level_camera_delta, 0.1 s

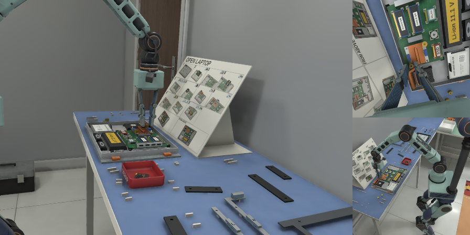R -88 285 1114, 1 100 1, -92 1 -38, 20. Base. Camera 329, 2 23 97, 100 -7 0

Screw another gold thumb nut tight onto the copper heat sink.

R500499499499477500501 B500500500
